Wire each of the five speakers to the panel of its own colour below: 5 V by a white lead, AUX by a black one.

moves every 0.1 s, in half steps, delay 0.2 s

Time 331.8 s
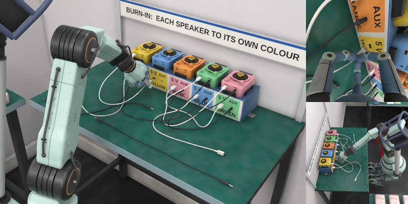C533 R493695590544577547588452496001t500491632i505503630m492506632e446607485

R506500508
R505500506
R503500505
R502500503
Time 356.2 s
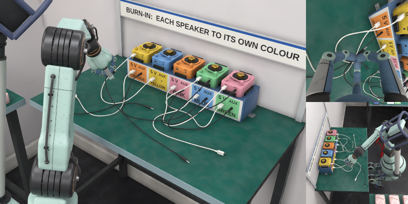C533 R456679583534586538593474476001t500491633i506503631m492505633e441603477

R496490542502538499500
R500490544502538499500
R510492537502534499500
R542504517502520496500
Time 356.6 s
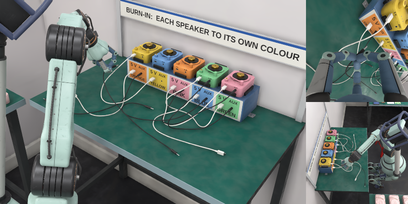C533 R456677592543586527583474450001t500491633i506503631m492505633e438608492

R573518492504504495500
R586526465505486497500
R587530450505470497500
R581530442504462495500t500505497i496498498m507496495
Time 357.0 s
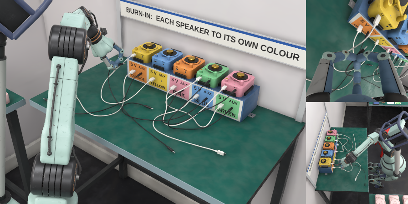C533 R467679594548584524576474441001t500490633i506503631m492505633e441609491

R577530442502462496500i495498497
R575530446502464496500t500506496i495497497m508495494
R572532453502466496500i496498497
R559538480503476498500t500504498i497498499m506496496
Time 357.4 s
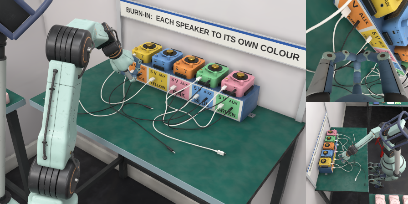C533 R485686582542582538589472463000t500491633i505503631m492505633e443603476

R549542507502486499500
R534534523i497498498
R523518525
R512506516
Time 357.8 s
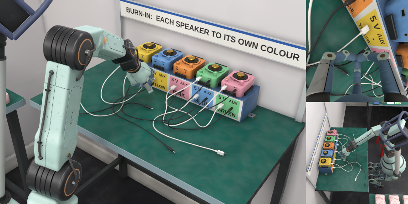C533 R497694579536581546593471477000t500491633i505503631m492505633e445605479

hold
hold
hold
hold
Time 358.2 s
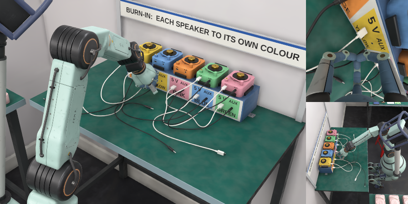C533 R499695582536581545593471477000t500491633i505503631m492505633e446606481

hold
hold
hold
hold
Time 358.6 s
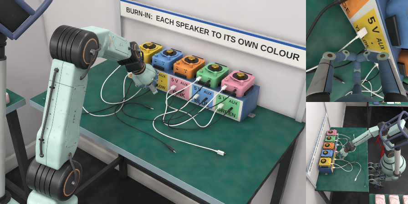C533 R499695582537581546593471477000t500491633i505503631m492505633e446606481

hold
R504498509
R509494516
R508496514
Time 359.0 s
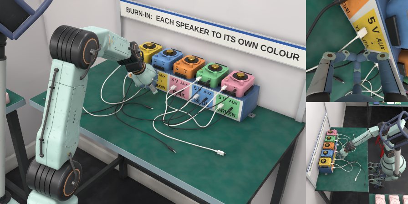C533 R499695582537581546593471477000t500491633i505503631m492505633e447606482

R507498510
R506502505
R505502504
R505502504
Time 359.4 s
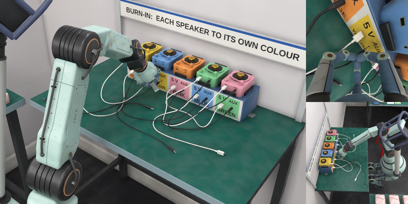C533 R501695585536581545593471477000t500491633i505503631m492505633e447607484

R506502505
R505500506
R502500506
R502500503
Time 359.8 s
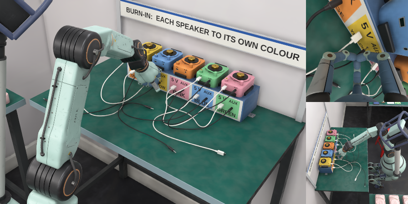C533 R502695586537581545593471477000t500491633i505503631m492505633e448607485

hold
R501500502
Rt500505496i496498497m508495494
R501500502502500499500t500507495i493496495m510494492
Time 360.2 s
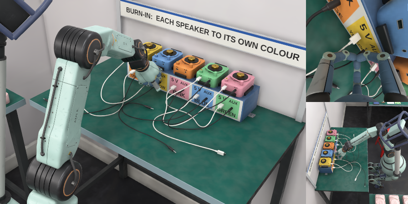C533 R502695587537581545593471477000t500491633i505503631m492505633e448607485

R503500500505500494500t500511492i488493490m515491487
R501500502511500492500t500514490i485492487m518489484
R503500505508500494500m518489483
R506500508503500498500t500510492i489494491m514491488
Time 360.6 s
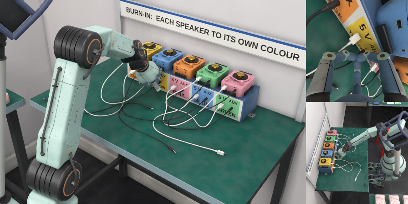C533 R503695587539579548592469476000t500491633i505503631m492505633e448607484

R507500510t500511492m515491487
R508500511t500512491i487493489m517490486
R510500515t500513490i486492487m518489484
R512502516t500514489i485491486m519489483
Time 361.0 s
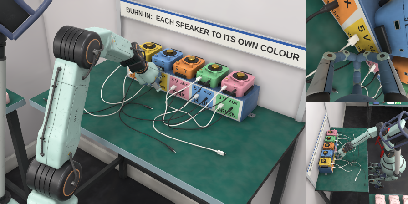C533 R503695588540577550592468475000t500491633i505503631m492505633e448607485

R512504516
R513502518
hold
R509504516i486492487
